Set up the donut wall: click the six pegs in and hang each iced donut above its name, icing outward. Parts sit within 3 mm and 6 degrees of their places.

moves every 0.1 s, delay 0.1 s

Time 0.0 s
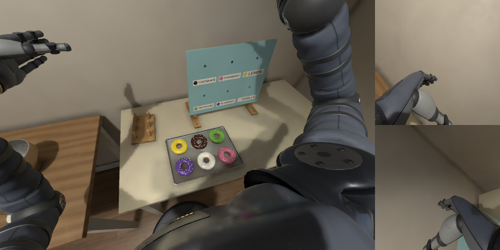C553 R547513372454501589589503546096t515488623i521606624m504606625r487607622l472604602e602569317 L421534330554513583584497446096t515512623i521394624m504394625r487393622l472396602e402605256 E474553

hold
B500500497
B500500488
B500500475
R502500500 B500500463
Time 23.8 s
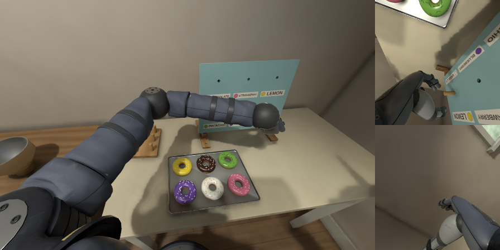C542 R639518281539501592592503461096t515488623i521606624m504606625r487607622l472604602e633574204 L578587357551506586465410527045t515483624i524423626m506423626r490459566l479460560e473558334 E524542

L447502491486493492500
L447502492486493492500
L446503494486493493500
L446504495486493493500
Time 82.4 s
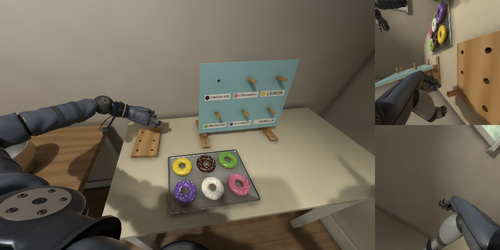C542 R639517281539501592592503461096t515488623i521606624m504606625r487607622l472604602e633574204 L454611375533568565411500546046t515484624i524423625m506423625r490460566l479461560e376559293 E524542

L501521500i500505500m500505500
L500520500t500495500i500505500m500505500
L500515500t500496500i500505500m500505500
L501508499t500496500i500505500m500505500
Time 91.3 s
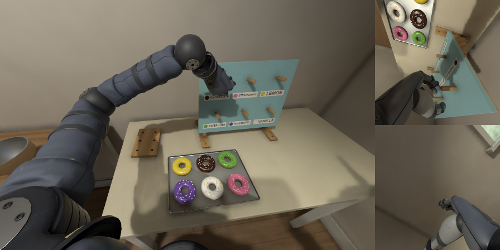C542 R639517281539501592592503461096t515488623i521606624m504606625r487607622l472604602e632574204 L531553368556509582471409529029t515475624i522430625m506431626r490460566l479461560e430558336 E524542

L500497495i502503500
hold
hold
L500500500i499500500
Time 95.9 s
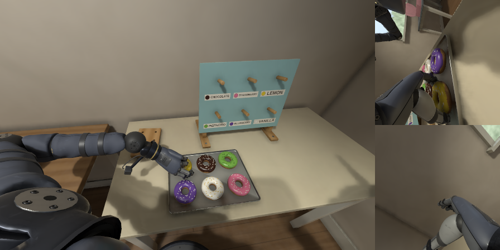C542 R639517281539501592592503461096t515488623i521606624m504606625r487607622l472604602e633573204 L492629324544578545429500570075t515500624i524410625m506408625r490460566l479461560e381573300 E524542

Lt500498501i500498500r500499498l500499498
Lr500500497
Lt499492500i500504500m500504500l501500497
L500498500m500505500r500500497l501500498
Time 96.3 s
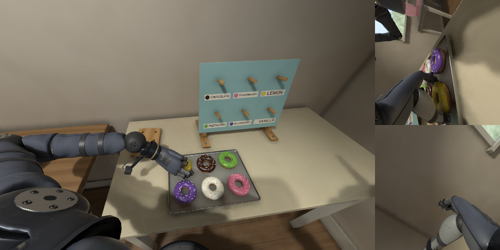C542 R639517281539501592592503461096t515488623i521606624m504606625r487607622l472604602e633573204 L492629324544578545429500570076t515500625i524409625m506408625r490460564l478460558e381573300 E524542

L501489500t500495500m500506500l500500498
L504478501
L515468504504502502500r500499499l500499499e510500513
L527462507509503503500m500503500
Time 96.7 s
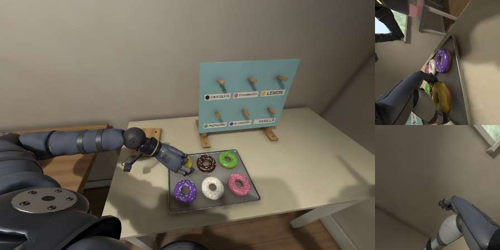C542 R639517281539501592592503461096t515488623i521606624m504606625r487607622l472604602e633573204 L492624324544578545429500570073t515499624i524411625m506410625r490460562l479460556e381571300 E524542

L536463510513503504500
L540466512515504505500
L542468513516504506500
L542470513516504506500
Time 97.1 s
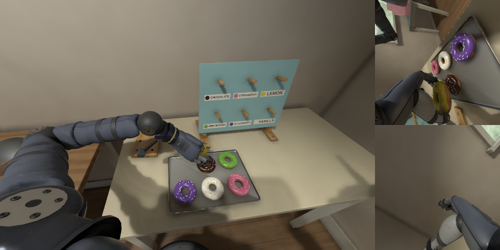C542 R639517281539501592592503461096t515488623i521606624m504606625r487607622l472604602e633574204 L509607330542570558434480572072t516498625i524411625m506410625r490459561l479460555e394578313 E524542

L543471512516504505500
L544472513517504505500
L544473513517505506500
L544473514516505506500
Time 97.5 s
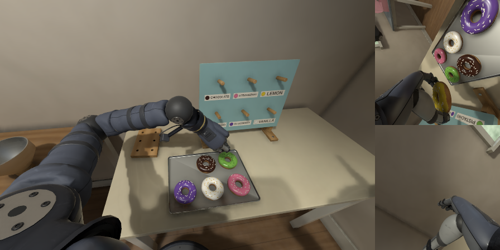C542 R639518281539501592592503461096t515488623i521606624m504606625r487607622l472604602e633574204 L528594336540558571441457568071t516498625i524412625m506410625r490459561l479460555e420580329 E524542

L544474515516504505500
L544475515516504505500
L544475515516505505500
L544476515516505505500
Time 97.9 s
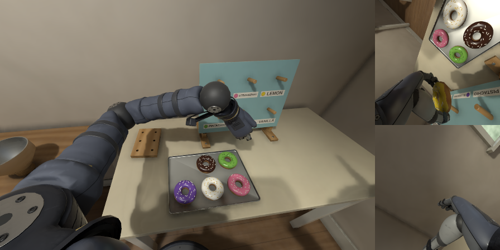C542 R639518281539501592592503461096t515488623i521606624m504606625r487607622l472604602e632574204 L547583343541543581450437559071t516497625i524412625m506410625r490459561l479460555e444572336 E524542

L544477516516504505500
L544477517516504505500
L544477518516505505500
L544478519516505505500t499496500m500503499
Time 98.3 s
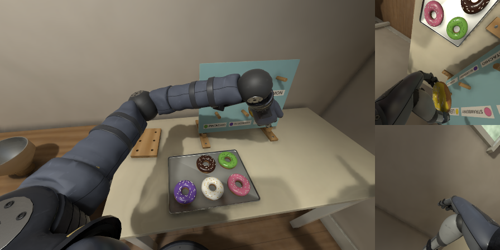C542 R639518281539501592592503461096t515488623i521606624m504606625r487607622l472604602e632574204 L564573350542529586458422547071t516497625i524412625m506410625r490459561l479460555e464562336 E524542

L544478520516505505500
L543479522516505505500
L542480524516505505500
L539483526514504505500e534479481
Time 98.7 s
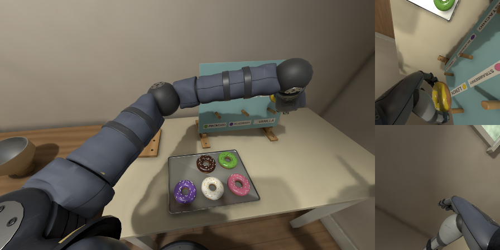C542 R639518281539501592592503461096t515488623i521606624m504606625r487607622l472604602e632574204 L586562360547509588469409527070t515496625i524412625m506411625r490459561l479460555e481552331 E524542

L528489526509503503500e523479485
L515494524e512486491
L505498515e505493496
L500501506
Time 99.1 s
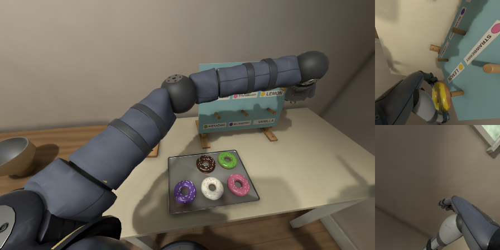C542 R639518281539501592592503461096t515488623i521606624m504606625r487607622l472604602e632574204 L596557370550502587474405517070t515496625i524412625m506411625r490459561l479460555e492545324 E524542

hold
hold
hold
hold
L499500501
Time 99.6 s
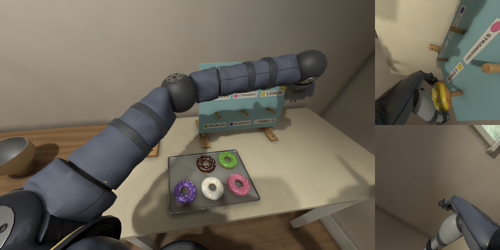C542 R639518281539501592592503461096t515488623i521606624m504606625r487607622l472604602e632574204 L597557371550502587473405517069t515496625i524412625m506411625r490459561l479460555e492544324 E524542

Li500503500m500504500
L499500500
hold
hold
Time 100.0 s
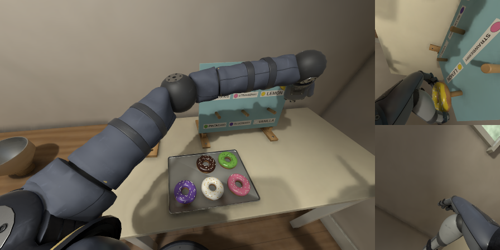C542 R639518281539501592592503461096t515488623i521606624m504606625r487607622l472604602e632574204 L596557371550502587473405517069t515496625i524413625m506412625r490459561l479460555e492544324 E524542

hold
L498502509501500500500t500497500i500501500e498498501
L497505518502500500500t500498500m500502500e497495501
L496506523r499500501l500501501e498498501
L496506524
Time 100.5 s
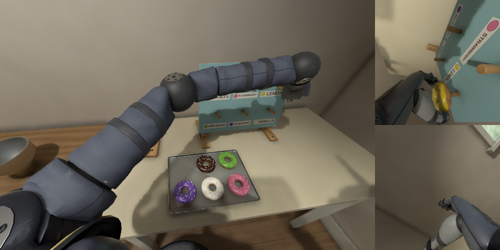C542 R639518281539501592592503461096t515488623i521606624m504606625r487607622l472604602e632574204 L596558373550501587473405516069t515496624i524413625m506412625r490459561l479460555e491543324 E524542

L497508521t500499500i500500501r500500502
L498509515l500500501
L499506507
L499502502m500501500
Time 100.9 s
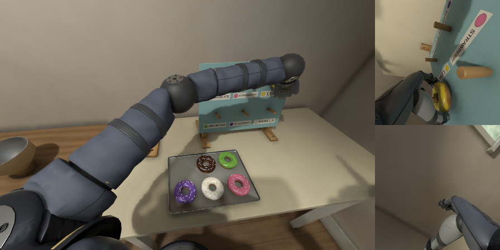C542 R639518281539501592592503461096t515488623i521606624m504606625r487607622l472604602e632574204 L595561383550500587473405516069t515497624i524413626m506412625r490459562l478461556e492545324 E524542

Li500500499l501500501
Lr500501501
L500501500t500498500
Lt500499500i500500501r499500500l499500500
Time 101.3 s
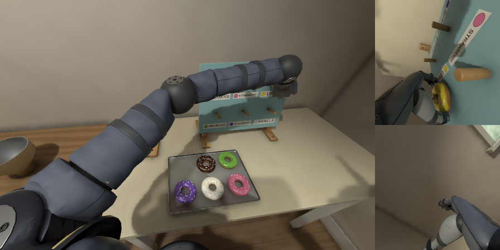C542 R639518281539501592592503461096t515488623i521606624m504606625r487607622l472604602e632574204 L595562384550500587473405516070t515498624i524413625m506413625r490459563l479460557e492546325 E524542

Lt500501500i500499501m500499500r500499499l499500499
Lt500502500i500498501m500497500
Lt500504500i500496500m500496500
Lt500504500i500495500m500495500
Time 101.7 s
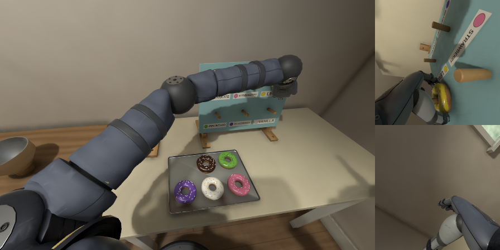C542 R639518281539501592592503461096t515488623i521606624m504606625r487607622l472604602e632574204 L595562384550500587473405516072t515499624i524412626m506412625r490459563l478460557e492546325 E524542

Lt500506500i500493500m500491500r500501501l501500501
Lt500503500i500494499r500500502l501500502
Li500495499
Lr500500502
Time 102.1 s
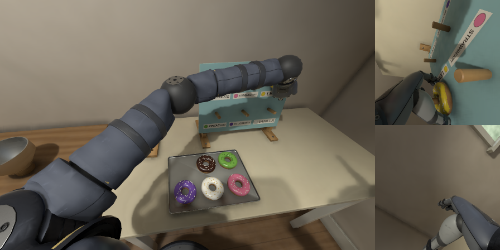C542 R639518281539501592592503461096t515488623i521606624m504606625r487607622l472604602e632574204 L595562384550500587473405516086t515505624i524405626m506403625r490459564l479461558e492546324 E524542

Ll500500501
hold
hold
hold
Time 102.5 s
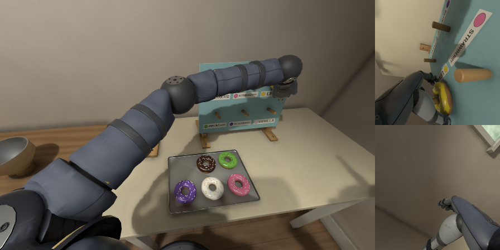C542 R639518281539501592592503461096t515488623i521606624m504606625r487607622l472604602e632574204 L595562384550500587473405516088t515505624i524402625m506401625r491459566l479461559e492546324 E524542

L501498491t500503500i500497500m500497500
L502496480
L502495471
L500496467499501501500
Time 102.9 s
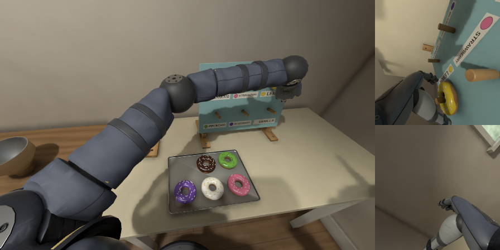C542 R639518281539501592592503461096t515488623i521606624m504606625r487607622l472604602e632574204 L595561378550500587473405516093t515508624i524399625m506399625r491459566l479461559e491545325 E524542

L492502463494503502500
L483509462488504502500
L479513466485506503500e476501512
L479514470483507503500e477503511
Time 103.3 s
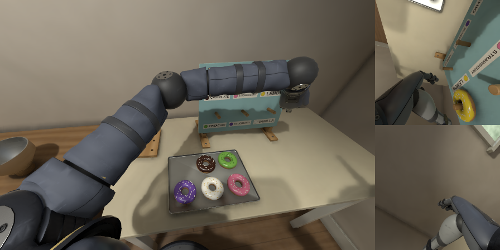C542 R639518281539501592592503461096t515488623i521606624m504606625r487607622l472604602e632574204 L592563364553509584476406525094t515508624i524399625m506399625r491459566l479461559e486544328 E524542

L479515472483507504500e478507510
L479516472483507504500e480509509
L478517473483507504500
L478518475483507504500
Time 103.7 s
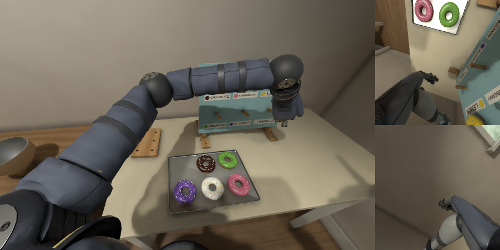C542 R639518281539501592592503461096t515488623i521606624m504606625r487607622l472604602e632574204 L582571349561534572486416552094t515508624i524399625m506399625r491459566l479461559e477546332 E524542

L478518475482507504500
L478519475482507504500
L478520476483507503500
L478520477483507503500
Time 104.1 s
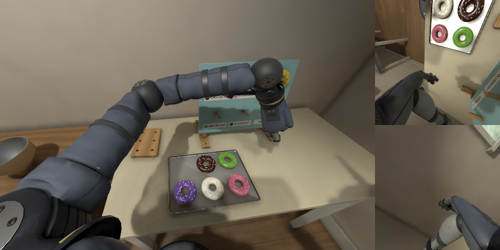C542 R639518281539501592592503461096t515488623i521606624m504606625r487607622l472604602e632574204 L573580337565553554496431572094t515508624i524399625m506399625r491459566l479461559e469553335 E524542

L479521477483507504500
L479521477483507504500
L479522478483507503500e486521501
L479522479483507503500e485522500
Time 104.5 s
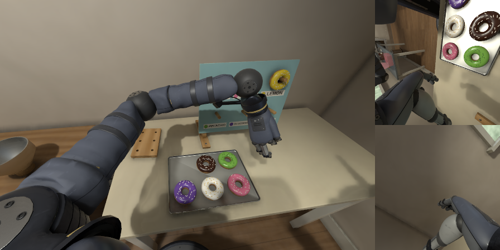C542 R639518281539501592592503461096t515488623i521606624m504606625r487607622l472604602e632574204 L563590326567567532508451587094t515508624i524399625m506399625r491459566l479461559e462562336 E524542

L479524479483507504500e487522499
L480525479483508504500
L481526480483507504500
L481527481483507503500
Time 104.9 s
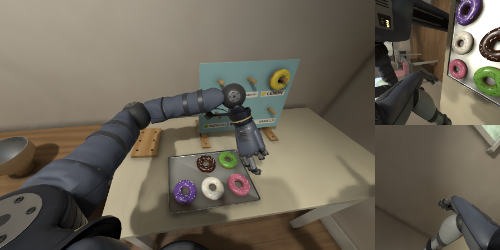C542 R639517281539501592592503461096t515488623i521606624m504606625r487607622l472604602e633573204 L556599317566575509518472594094t515508624i524399625m506399625r491459566l479461559e456572336 E524542

L482531482484507503500
L483534484486506503500
L488532488491504503500e493520493
L494526494496502501500e496512495
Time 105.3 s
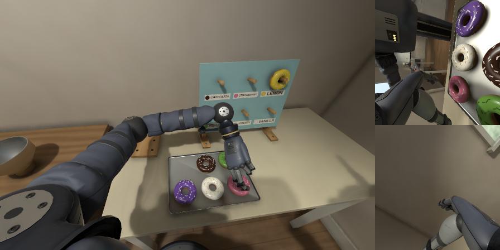C542 R639517281539501592592503461096t515488623i521606624m504606625r487607622l472604602e633573204 L547614308562577483529498596094t515508624i524399625m506399625r491459566l479461559e451584333 E524542

L498515497e498506498
hold
hold
hold
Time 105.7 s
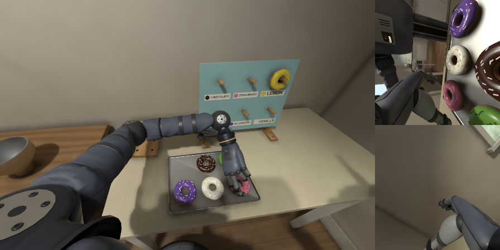C542 R639517281539501592592503461096t515488623i521606624m504606625r487607622l472604602e633573204 L546619306561577481530500595094t515508624i524399625m506399625r491459566l479461559e450587331 E524542

L500508500
L500516500
L500520500
L500520500
